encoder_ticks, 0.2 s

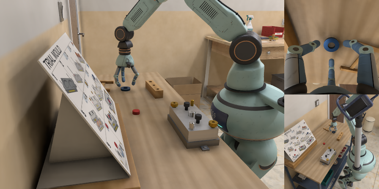R joints 34 36 93 6 45 -15, 432 -308 42, 0 0 -100, 91 -41 0, 69, tips 0 -43 146, 37 21 146, -37 21 146. Torso joints 270. Base. Camera 562 871 428, -17 -92 -36, -98 18 0
2439,2458,3101,2121,2554,1880,69,0,-43,146,37,21,146,-37,21,146,270,0,0,2048

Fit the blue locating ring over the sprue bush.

2438,2473,3101,2123,2541,1879,61,0,-39,146,33,19,146,-33,19,146,270,0,0,2048
